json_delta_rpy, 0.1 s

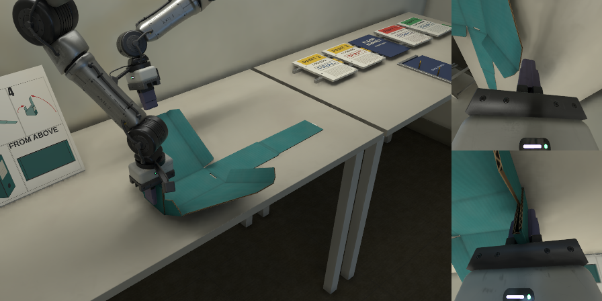R 37 -227 35, 0 0 -100, -18 -98 0, 9. L -175 -28 132, 38 -7 -92, -91 16 -39, 0. Base. Camera 745 -829 781, -52 65 -56, 78 63 0

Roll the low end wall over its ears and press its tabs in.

{"right": {"grip": 0.00}, "left": {"position": {"x": 3.5, "y": 0.0, "z": -16.3}, "rotation": {"roll": -0.1, "pitch": -0.4, "yaw": 0.0}}}
